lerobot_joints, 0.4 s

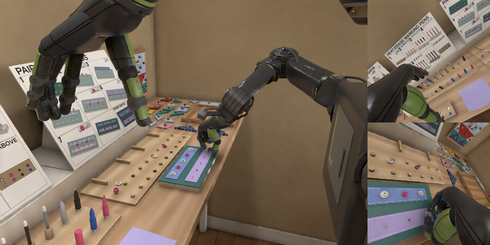R joints 112 56 -118 130 -121 89 -66, 423 -266 22, 0 0 -100, 78 -63 0, 2, tips 17 33 107, 19 57 107, 6 44 67, -10 42 60, -21 40 55. L joints -4 133 33 103 119 -70 34, 423 285 327, 0 0 -100, -100 0 0, 96, tips 15 12 123, 21 -106 124, 4 -106 125, -13 -107 122, -28 -104 102. Torso joints 332. Base. Camera 214 566 435, 31 -89 -34, -94 -33 0
{"right_j1.pos": 112.1, "right_j2.pos": 56.1, "right_j3.pos": -118.2, "right_j4.pos": 130.5, "right_j5.pos": -121.2, "right_j6.pos": 89.4, "right_j7.pos": -65.5, "right_grip.pos": 2, "right_thumb_x.pos": 17.4, "right_thumb_y.pos": 33.2, "right_thumb_z.pos": 106.9, "right_index_x.pos": 18.8, "right_index_y.pos": 57.1, "right_index_z.pos": 107.4, "right_middle_x.pos": 6.3, "right_middle_y.pos": 43.5, "right_middle_z.pos": 67.4, "right_ring_x.pos": -10.3, "right_ring_y.pos": 41.8, "right_ring_z.pos": 59.8, "right_little_x.pos": -21.2, "right_little_y.pos": 40.4, "right_little_z.pos": 54.5, "left_j1.pos": -3.7, "left_j2.pos": 133.3, "left_j3.pos": 33.4, "left_j4.pos": 102.8, "left_j5.pos": 119.0, "left_j6.pos": -69.5, "left_j7.pos": 34.5, "left_grip.pos": 100, "left_thumb_x.pos": 15.0, "left_thumb_y.pos": 12.0, "left_thumb_z.pos": 123.1, "left_index_x.pos": 21.1, "left_index_y.pos": -105.7, "left_index_z.pos": 124.2, "left_middle_x.pos": 4.0, "left_middle_y.pos": -106.2, "left_middle_z.pos": 125.3, "left_ring_x.pos": -12.5, "left_ring_y.pos": -106.9, "left_ring_z.pos": 121.5, "left_little_x.pos": -28.1, "left_little_y.pos": -104.4, "left_little_z.pos": 102.2, "t1.pos": 331.6, "forward.pos": 0.0, "left.pos": 0.0, "turn_left.pos": 0.0}

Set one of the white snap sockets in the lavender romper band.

{"right_j1.pos": 112.0, "right_j2.pos": 56.4, "right_j3.pos": -118.4, "right_j4.pos": 130.5, "right_j5.pos": -121.5, "right_j6.pos": 89.3, "right_j7.pos": -65.7, "right_grip.pos": 0, "right_thumb_x.pos": 17.6, "right_thumb_y.pos": 35.5, "right_thumb_z.pos": 105.5, "right_index_x.pos": 19.3, "right_index_y.pos": 54.2, "right_index_z.pos": 105.9, "right_middle_x.pos": 6.3, "right_middle_y.pos": 43.6, "right_middle_z.pos": 67.4, "right_ring_x.pos": -10.5, "right_ring_y.pos": 42.0, "right_ring_z.pos": 59.5, "right_little_x.pos": -20.8, "right_little_y.pos": 40.3, "right_little_z.pos": 54.5, "left_j1.pos": -3.7, "left_j2.pos": 133.3, "left_j3.pos": 33.4, "left_j4.pos": 102.8, "left_j5.pos": 119.0, "left_j6.pos": -69.5, "left_j7.pos": 34.5, "left_grip.pos": 100, "left_thumb_x.pos": 15.0, "left_thumb_y.pos": 12.0, "left_thumb_z.pos": 123.1, "left_index_x.pos": 21.1, "left_index_y.pos": -105.6, "left_index_z.pos": 124.2, "left_middle_x.pos": 4.0, "left_middle_y.pos": -106.2, "left_middle_z.pos": 125.3, "left_ring_x.pos": -12.6, "left_ring_y.pos": -106.9, "left_ring_z.pos": 121.5, "left_little_x.pos": -28.2, "left_little_y.pos": -104.4, "left_little_z.pos": 102.2, "t1.pos": 331.6, "forward.pos": 0.0, "left.pos": -0.1, "turn_left.pos": 0.0}
